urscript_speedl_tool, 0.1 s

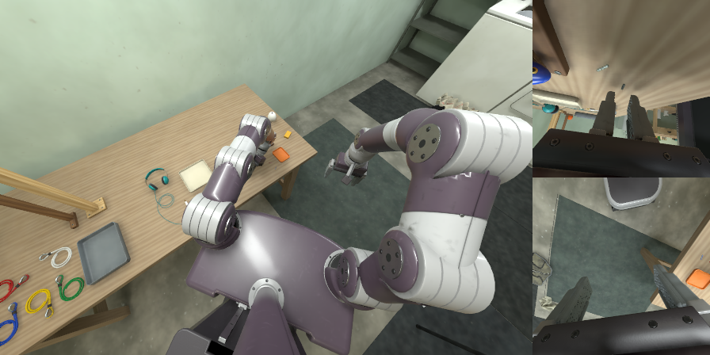R 287 614 315, 0 100 0, -94 0 34, 94. L -106 826 460, -52 69 -51, 71 0 -71, 21. Camera 857, 0 89 46, 100 0 0

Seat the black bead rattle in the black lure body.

speedl(in_tool([0.000, 0.000, 0.000, 0.00, 0.00, 0.00]), a=5) # right
rq_move(0) # right
speedl(in_tool([0.013, -0.002, 0.007, 0.00, 0.00, 0.00]), a=5) # left
rq_move(207) # left
